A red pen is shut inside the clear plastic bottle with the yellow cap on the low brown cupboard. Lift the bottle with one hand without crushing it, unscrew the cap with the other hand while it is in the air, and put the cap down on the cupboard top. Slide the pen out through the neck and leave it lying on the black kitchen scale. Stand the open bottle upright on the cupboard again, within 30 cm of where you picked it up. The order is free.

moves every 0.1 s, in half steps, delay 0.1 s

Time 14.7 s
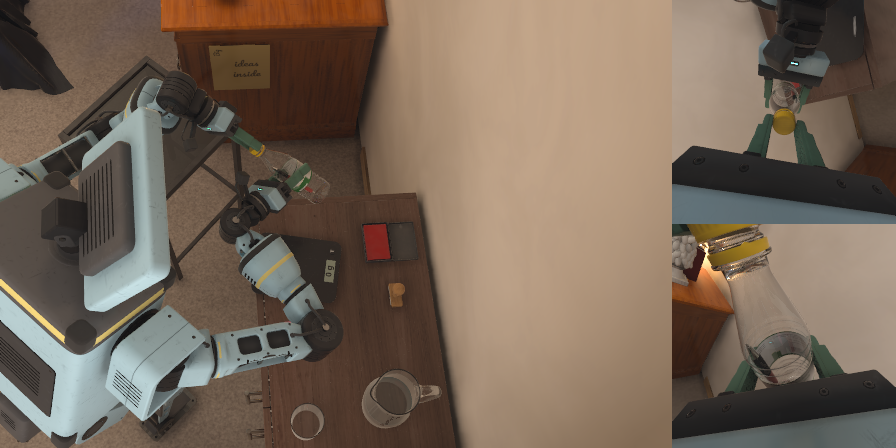C567 R513872443566503575551425458062e524878341 L488856444575562477448577536031e400883462

L498498501417432526500
L498498501419432525500
L499500498425438524500
L497498499453462515500
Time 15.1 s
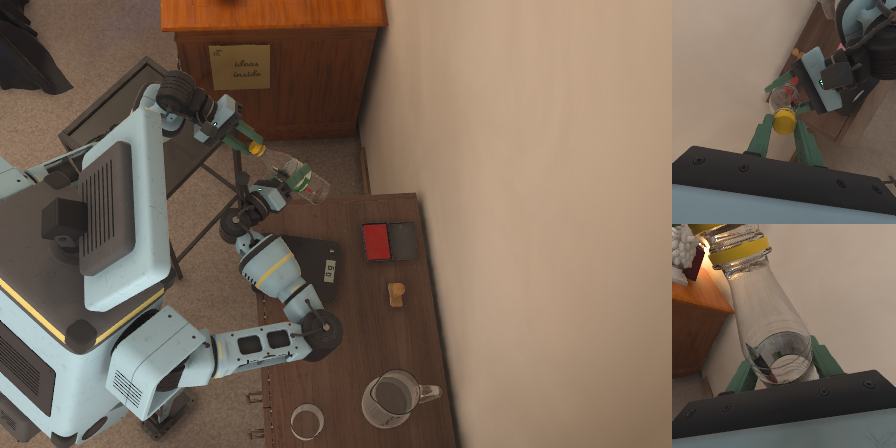C567 R514872443567503575550425458062e524878341 L488856444575562477435563457031e405887455

L496496500483486506500
hold
hold
hold
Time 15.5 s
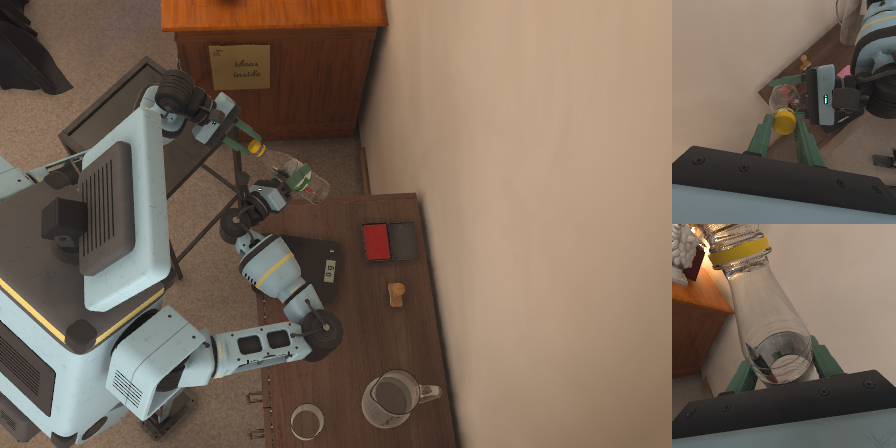C567 R514872443566503575550424458062e524878340 L487856444575562477441547435031e407887452

L492492503e489492516
L482484505e484486527
L470478509e479482534
R501502497499500498500 L466474510e476480537
